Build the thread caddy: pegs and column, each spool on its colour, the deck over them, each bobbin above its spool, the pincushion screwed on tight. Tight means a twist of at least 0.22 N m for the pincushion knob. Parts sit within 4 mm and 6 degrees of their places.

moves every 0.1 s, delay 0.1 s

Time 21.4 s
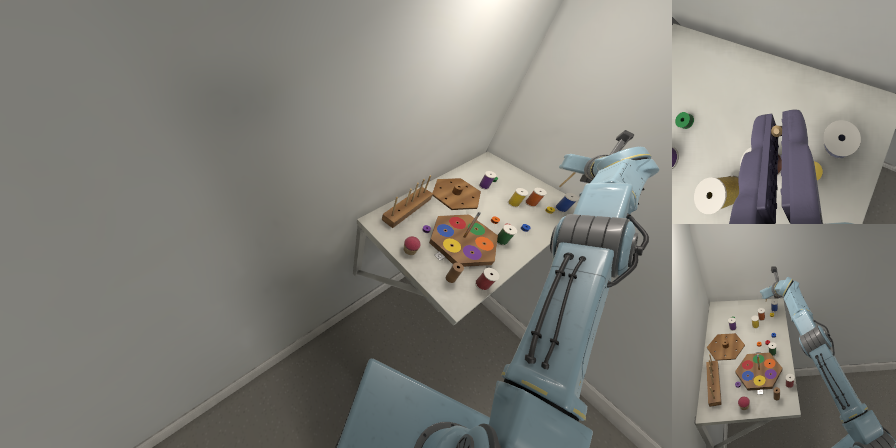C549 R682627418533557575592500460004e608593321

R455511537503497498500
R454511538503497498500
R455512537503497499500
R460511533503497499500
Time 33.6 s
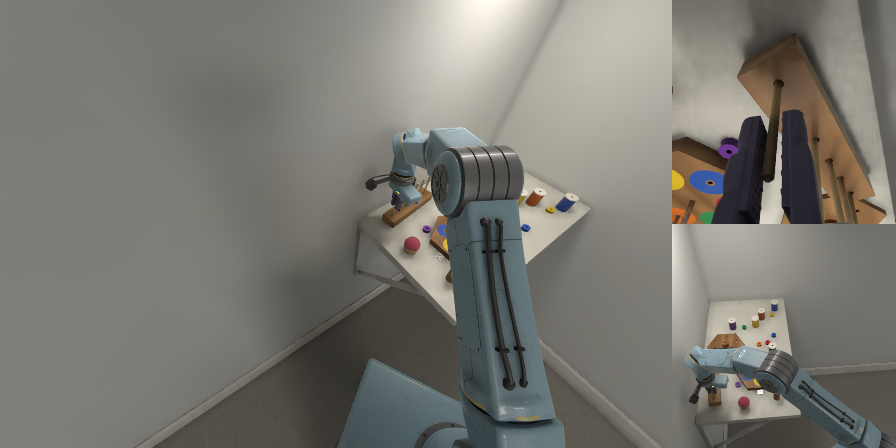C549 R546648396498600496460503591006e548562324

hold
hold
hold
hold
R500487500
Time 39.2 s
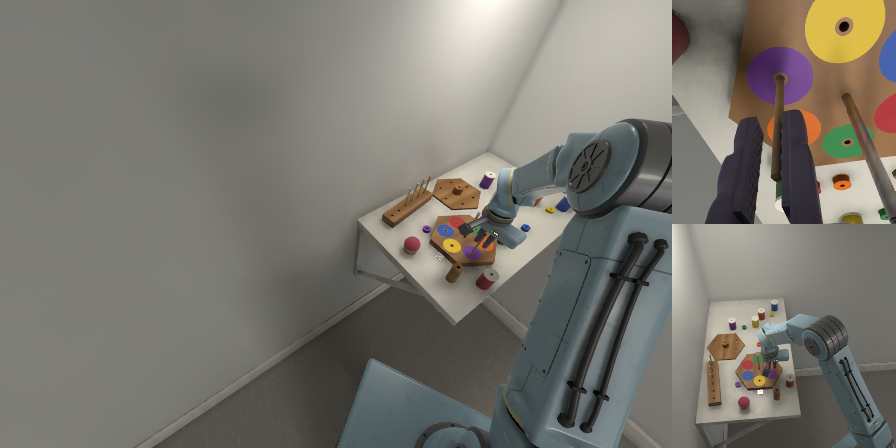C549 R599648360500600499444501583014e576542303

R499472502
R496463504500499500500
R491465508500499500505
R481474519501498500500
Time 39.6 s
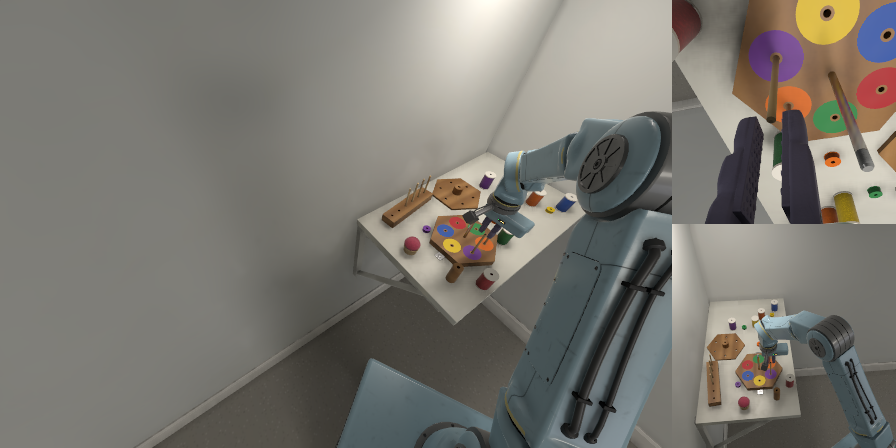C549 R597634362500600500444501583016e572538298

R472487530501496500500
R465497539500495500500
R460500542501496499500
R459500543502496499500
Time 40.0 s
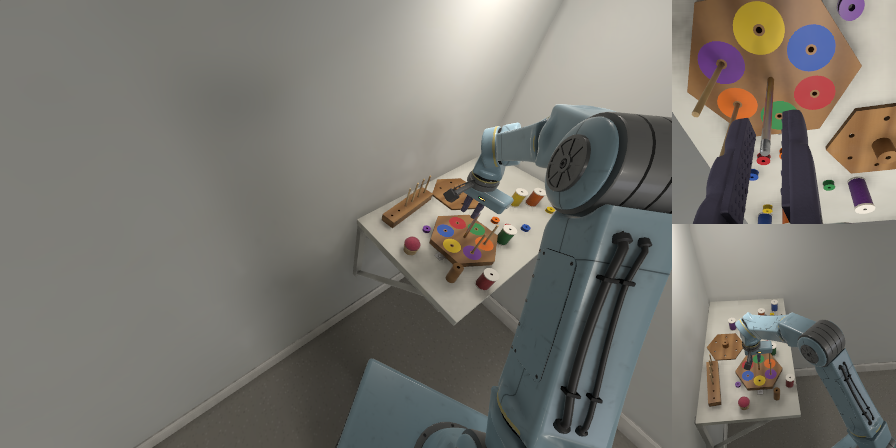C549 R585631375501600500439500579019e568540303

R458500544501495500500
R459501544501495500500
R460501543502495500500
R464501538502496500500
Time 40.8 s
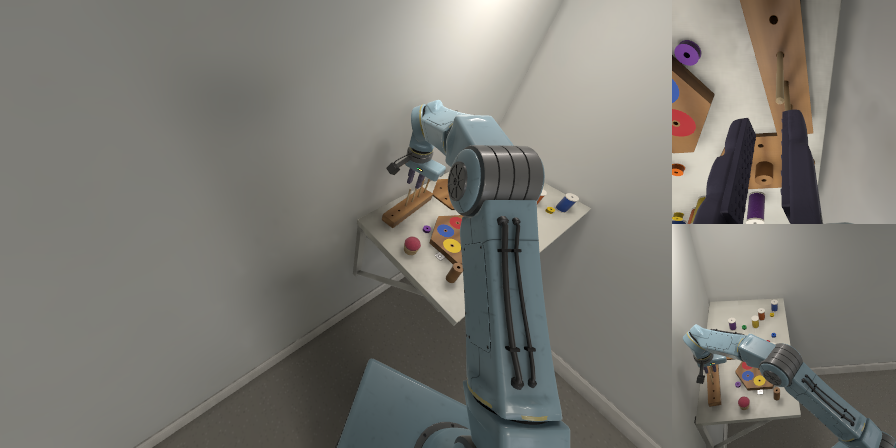C549 R557635406502600504431498572019e554563325

hold
R500500500
hold
R500501500
R501508500
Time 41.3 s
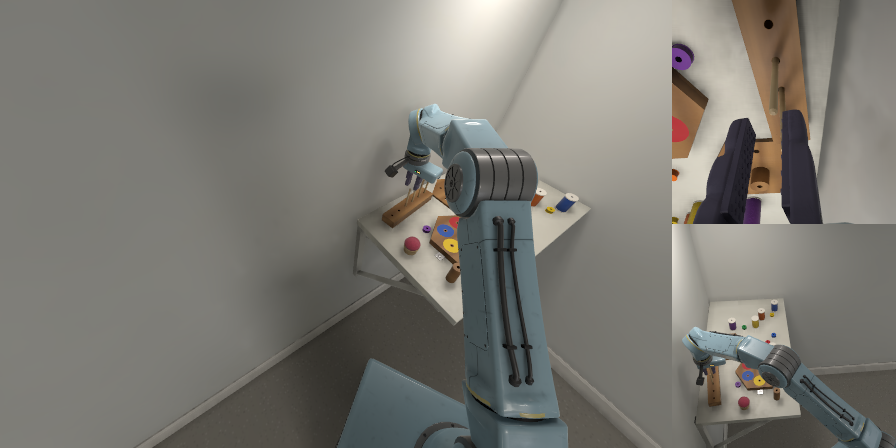C549 R556636406502600503430499572019e554564325

R501516499
R501521500
R501521500
R501518499
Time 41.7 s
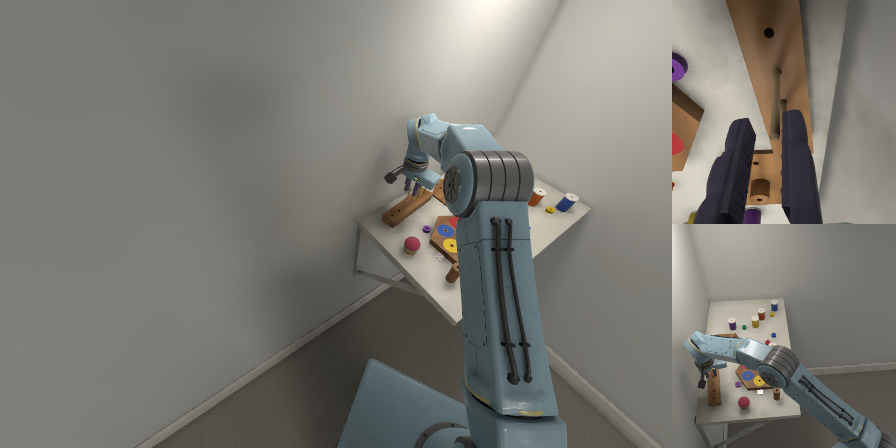C549 R557643406502600503430499572019e554565326

R501514499
R501507499
hold
hold
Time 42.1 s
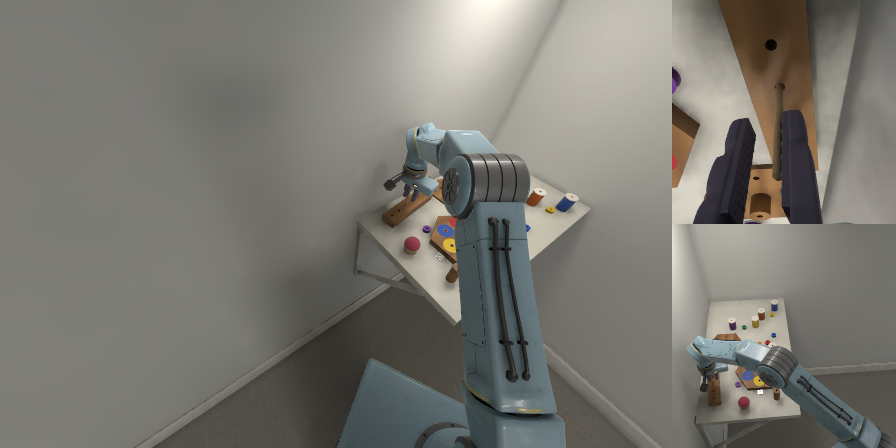C549 R557648405502600503430499572019e554567327

R500499500500500500481
hold
hold
hold
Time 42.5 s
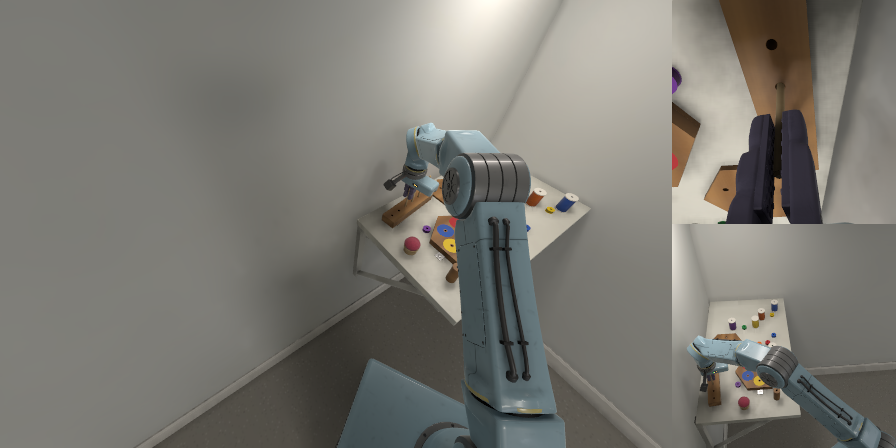C549 R557648405502600503430499572005e554567327

hold
hold
hold
hold
R500486500
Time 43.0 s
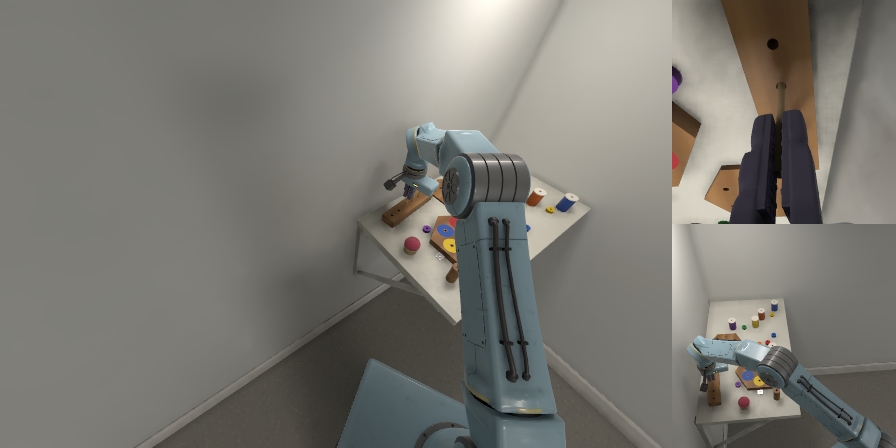C549 R557648405502600503430499572005e554567327

R501471499
R507463495
R517467491500499500500
R534480485499497500500
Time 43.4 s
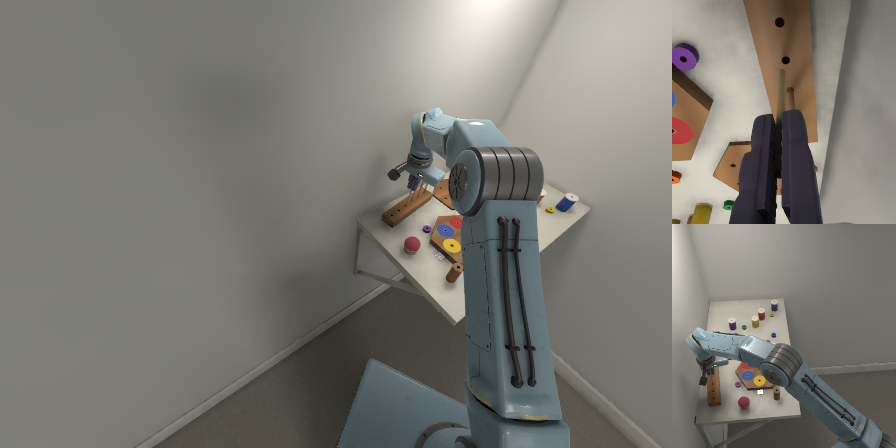C549 R561634403502600504430499571005e556560323

R547494479499495500500
R555503476499495501500
R558506475499495501500
R558507475499495500500
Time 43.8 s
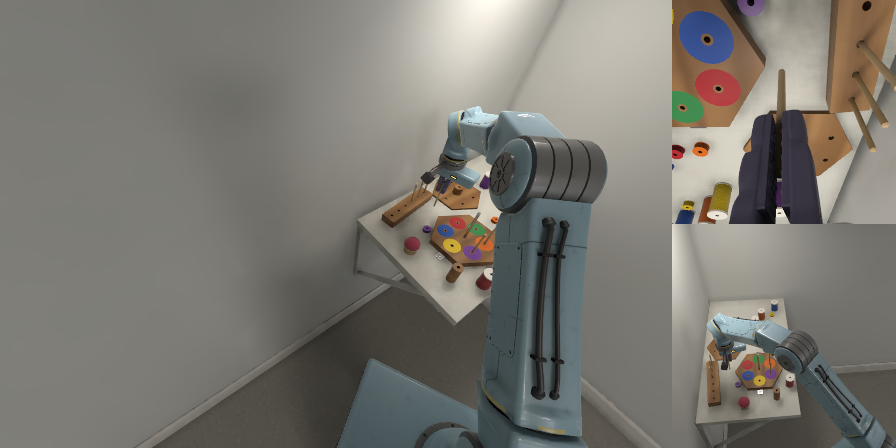C549 R580633395500600502426499567005e565555318

R558507475498494500500
R553506476499495500500
R546508480499496500500
R529513487
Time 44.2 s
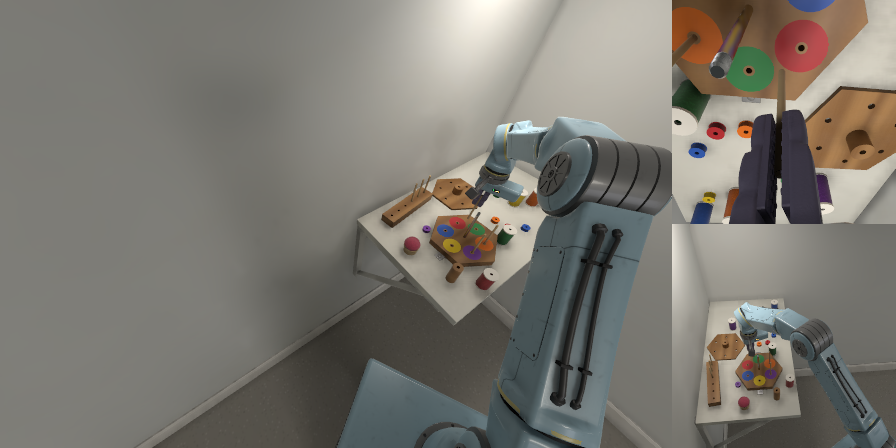C549 R604636384500600501421499561005e578553313

R514518494500499500500
R504514499500499500500
R501506500
hold
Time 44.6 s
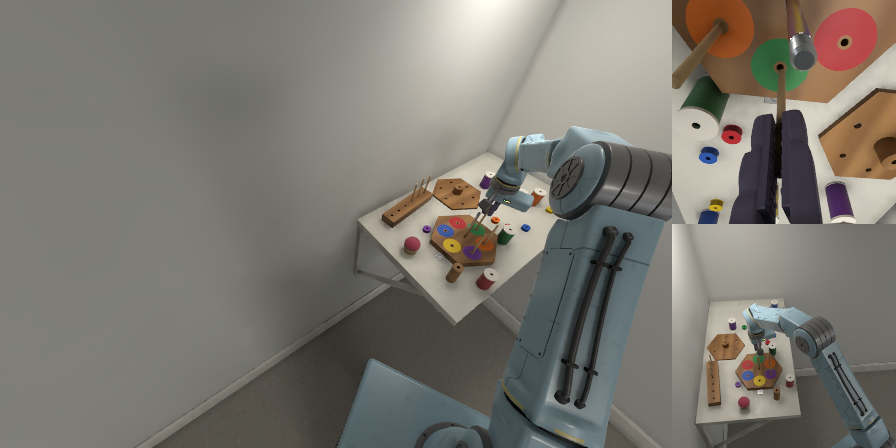C549 R610642382499600500419499559005e583555313

hold
hold
R500503500499500500500
R500505499
R500507500
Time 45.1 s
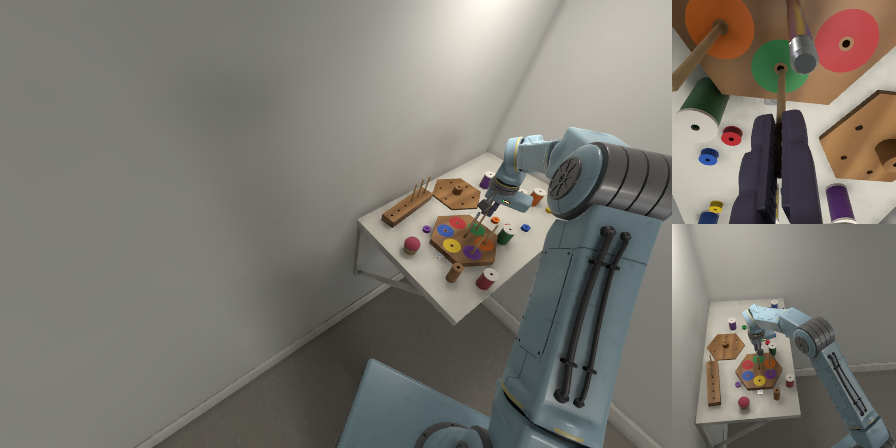C549 R610643382500600499419500559005e584555313

R500508500
R500509500
R500511500
R500513500
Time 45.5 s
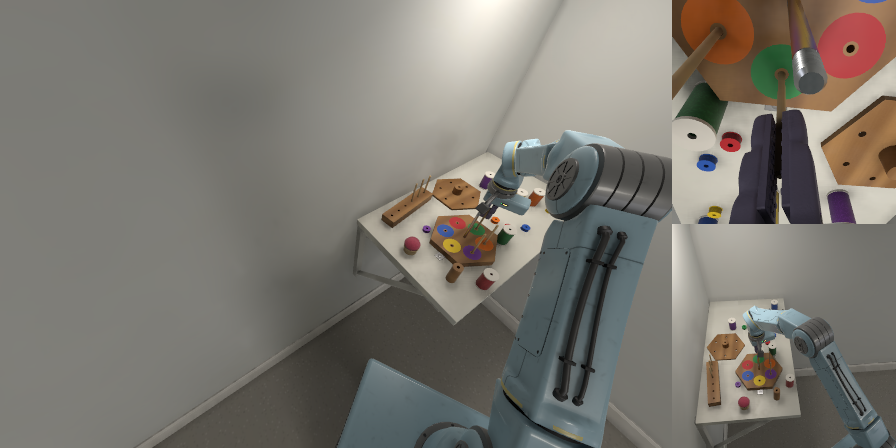C549 R610645382500600500419500559005e584556314

R500514500
R500511500
R500507500
R500503500
R500500500
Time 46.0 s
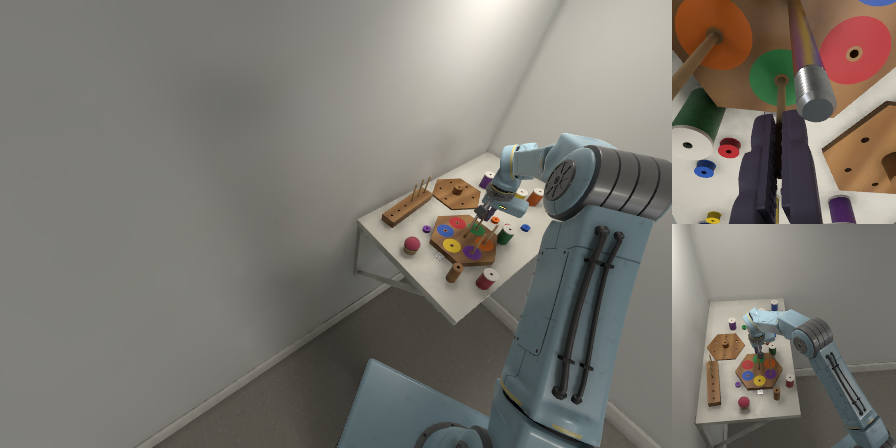C549 R610648382500600500419500559005e584557315

R500499500
hold
hold
R500499500500500500510
R500499500500500500508
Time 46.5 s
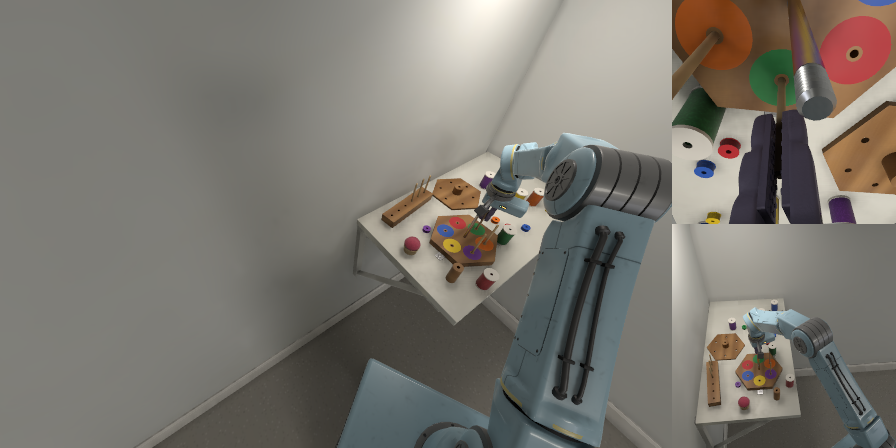C549 R610648381500600499419500559006e584557314

hold
hold
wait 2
R499486500
R497471501
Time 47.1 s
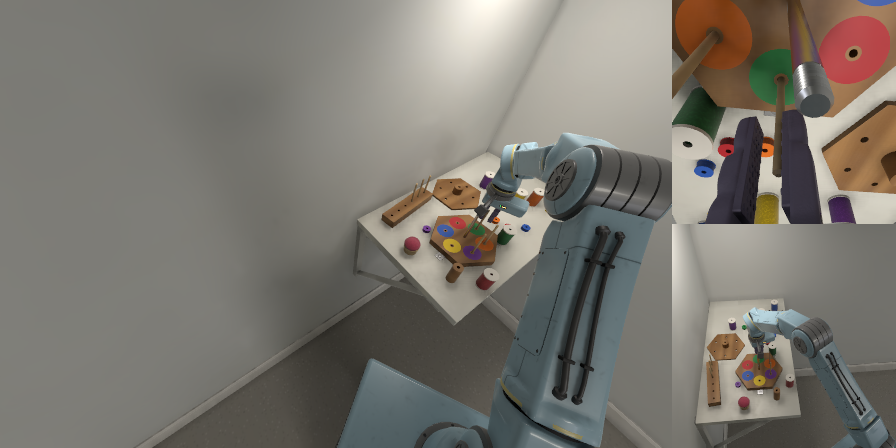C549 R610647381499600499419500559014e584556314

R493462504500498500500
R487464508499495500505
R473476517500490499500
R458489525500485499500
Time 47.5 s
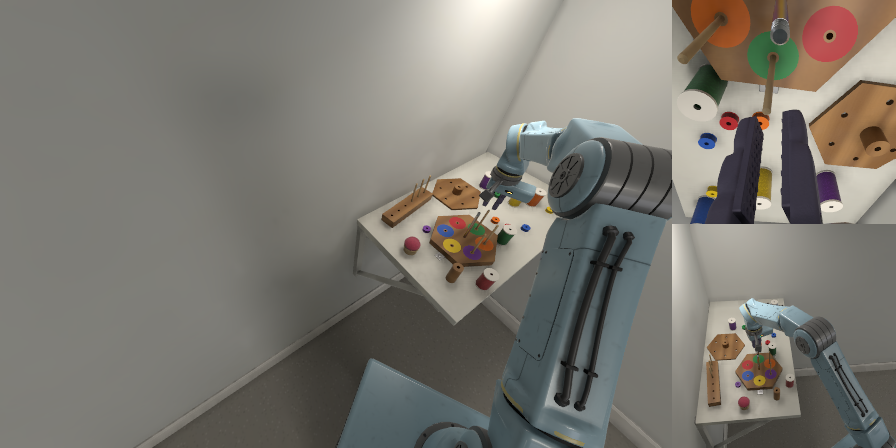C549 R605632384500600499416500555019e579553312

R449499530500482500500
R447501532500480500500
R445500533501480500500
R446501533501480500500
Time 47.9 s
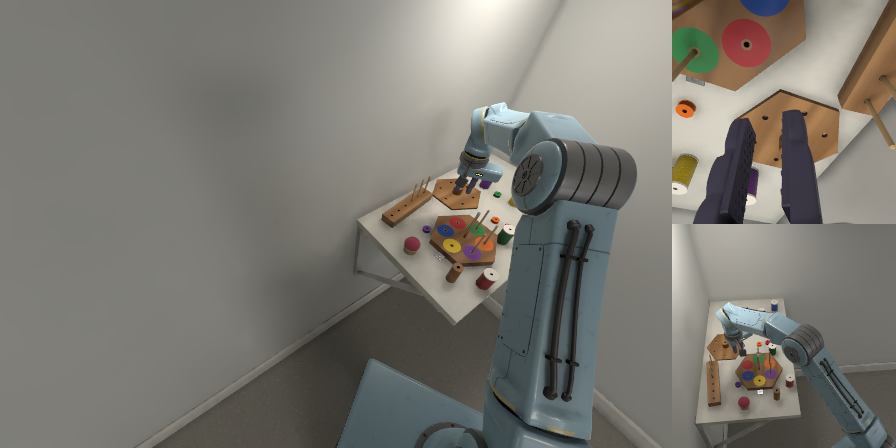C549 R584630397501600499404501529019e570559321

R450501530501482500500
R459504524500485499500
R474510516500490499500
R487516509500495500500
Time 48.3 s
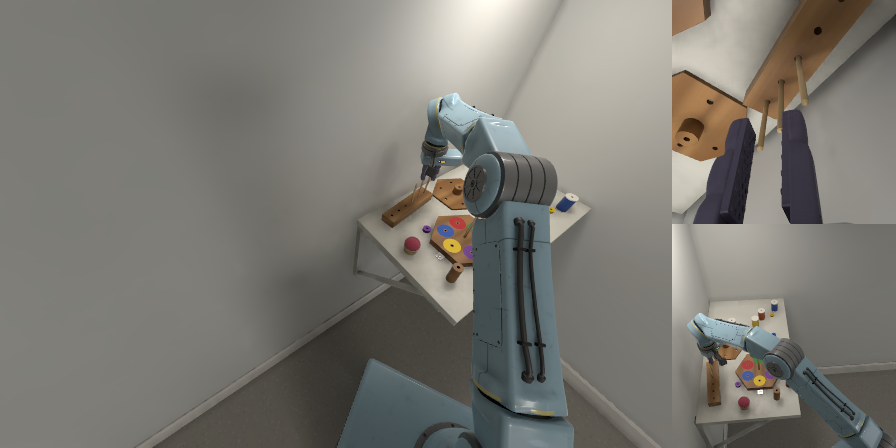C549 R565631409501600500400501506019e562568328

R497511503
hold
hold
R501500500
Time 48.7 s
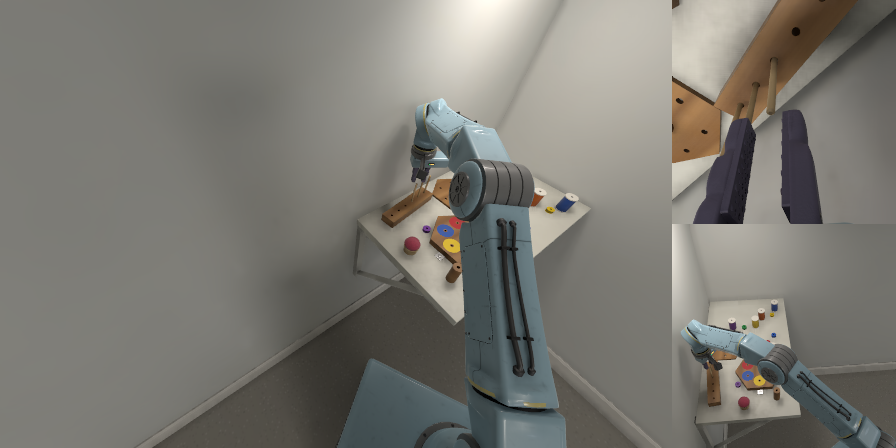C549 R562635411501600500400501502019e560572330

hold
hold
R502509500501500500500
R503517501
R503522501
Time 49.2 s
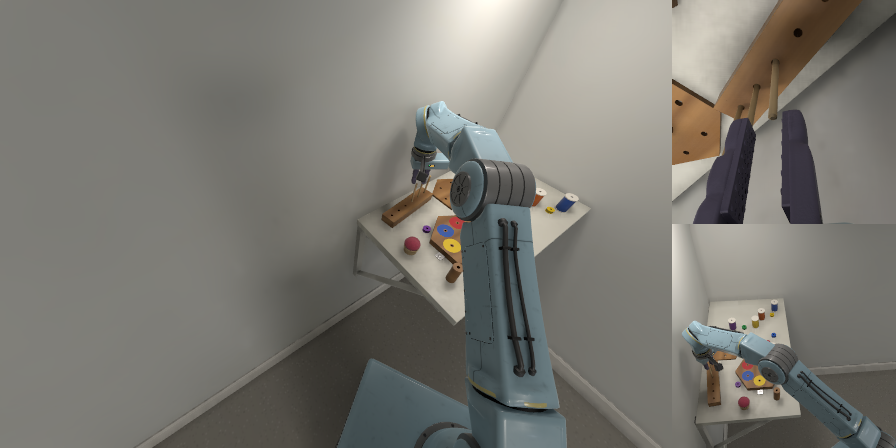C549 R563638411501600501400501502019e560572330

R501522501
R501519501
R502515500
R502508500
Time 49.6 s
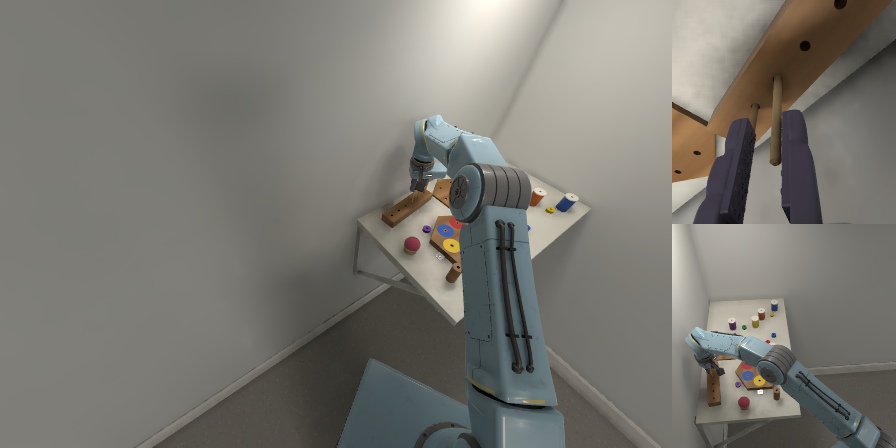C549 R564648411501600501400501502019e562576331

hold
R500500500
R500500500500500500481
hold
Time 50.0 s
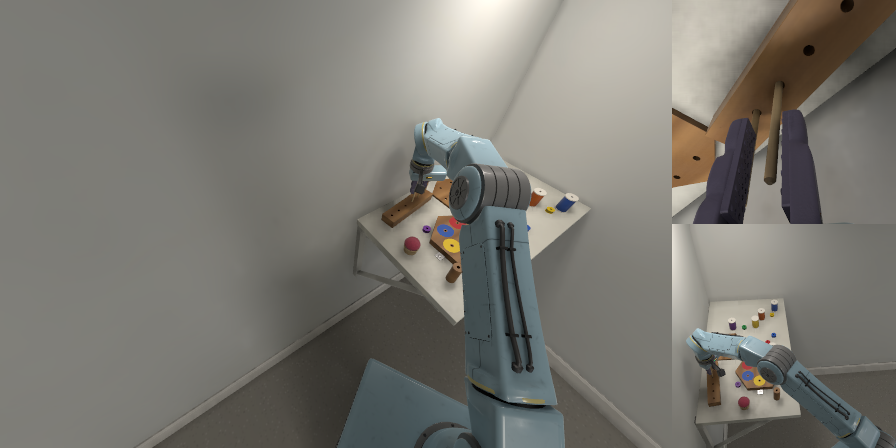C549 R564648411501600501400501502017e562576332

R500500500
hold
hold
hold
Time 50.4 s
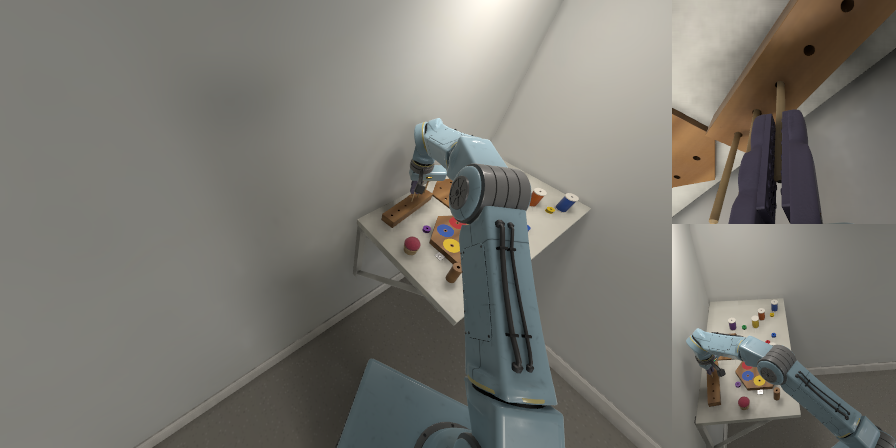C549 R564648411501600501400501502005e562576332

hold
hold
R500487500
R500473499
R502465493
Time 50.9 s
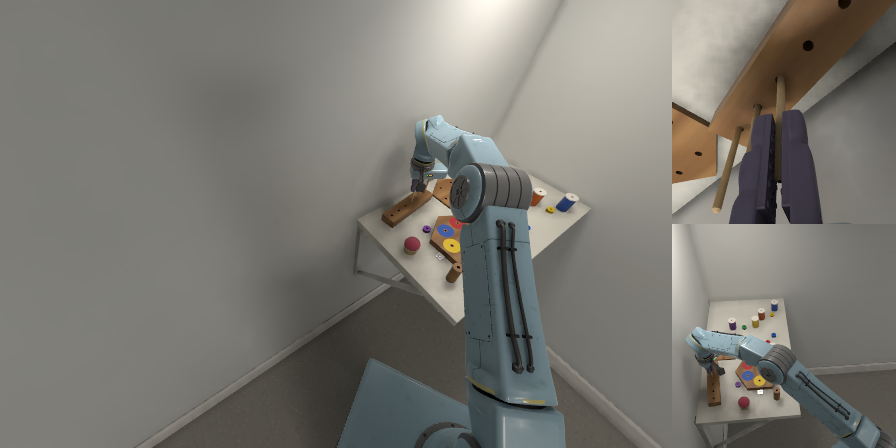C549 R564644411501600501400501502005e562575331

R505467486
R512478474e512465478
R519492463e518461471
R524501454
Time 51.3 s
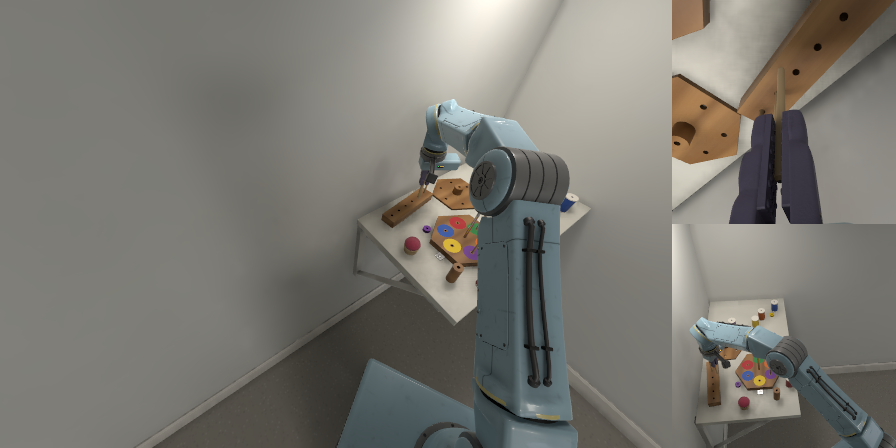C549 R567633403501600501400501502005e564564325

R525505449
R525506447499500501500
R526508447
R524508452
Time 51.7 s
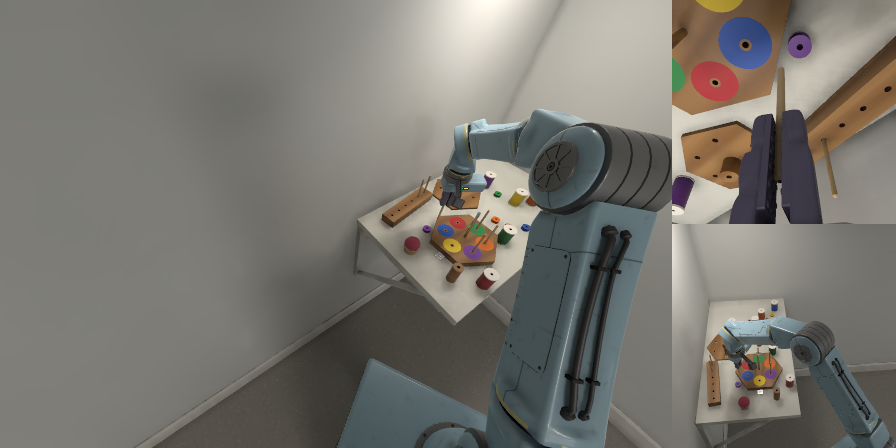C549 R578635380500600501400500502005e571547310

R520508460
R513513474
R507517487
R502514496
